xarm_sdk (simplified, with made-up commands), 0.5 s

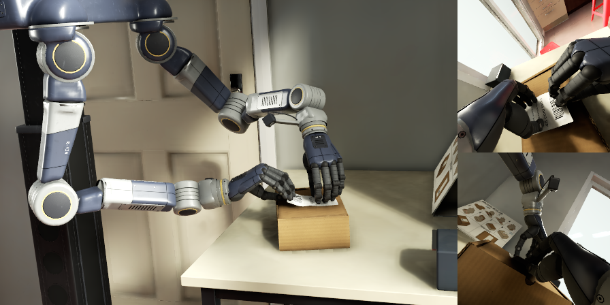R 469 34 95, 83 23 -50, 49 13 86, 0, tips 16 39 124, 21 50 125, 5 52 125, -13 46 121, -27 49 109. L 532 52 89, 0 0 -100, -45 89 0, 36, tips 15 -22 124, 21 -73 125, 4 -73 126, -12 -73 122, -28 -75 109. Base. Camera 817 -1288 498, -34 92 -21, 94 33 -7
right.set_servo_cartesian([469.2, 33.9, 95.0, 120.2, -0.1, 105.5])
right.set_gripper_position(0)
right.move_thumb(15.5, 39.2, 123.8)
right.move_index(21.4, 50.4, 124.6)
right.move_middle(4.6, 51.8, 125.0)
right.move_ring(-12.8, 46.4, 121.3)
right.move_little(-27.4, 48.7, 109.0)
left.set_servo_cartesian([531.8, 51.7, 88.8, 179.9, -0.1, -153.1])
left.set_gripper_position(320)
left.move_thumb(15.1, -21.6, 123.8)
left.move_index(20.6, -72.8, 124.9)
left.move_middle(4.2, -72.6, 125.6)
left.move_ring(-12.5, -73.1, 121.6)
left.move_little(-27.6, -75.1, 109.0)
base.move(0.0, 0.0, 0.0)

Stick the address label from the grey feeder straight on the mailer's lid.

right.set_servo_cartesian([469.0, 33.9, 95.0, 120.3, -0.2, 105.5])
right.move_thumb(17.1, 46.8, 121.4)
right.move_index(20.5, 44.0, 121.9)
right.move_middle(3.6, 50.1, 124.7)
right.move_ring(-11.2, 44.0, 120.0)
left.set_servo_cartesian([531.6, 52.0, 72.4, 180.1, 0.0, -153.1])
left.set_gripper_position(191)
left.move_thumb(16.2, -35.7, 120.6)
left.move_index(20.6, -66.4, 123.7)
left.move_middle(4.4, -68.2, 123.6)
left.move_ring(-12.5, -72.7, 121.6)
left.move_little(-27.2, -75.5, 109.1)
